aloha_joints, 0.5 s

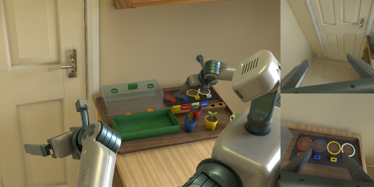R joints 17 76 -25 109 -140 70 68, 583 -638 62, 50 -37 -79, -59 -81 0, 101. L joints 17 103 19 144 84 -60 -130, 483 344 442, 82 -18 -54, -25 -97 -6, 128. Torso joints 719. Base. Camera -250 1006 1248, 47 -69 -56, -81 -59 5
[0.300, 1.803, 0.326, 2.510, 1.460, -1.041, -2.275, 1.00, 0.304, 1.325, -0.444, 1.895, -2.445, 1.222, 1.180, 0.79, 0.719, 0.000, 0.000, 0.000]

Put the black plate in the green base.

[0.300, 1.803, 0.326, 2.511, 1.460, -1.041, -2.275, 1.00, 0.278, 1.281, -0.462, 1.862, -2.502, 1.188, 1.190, 0.79, 0.719, 0.000, 0.000, 0.000]
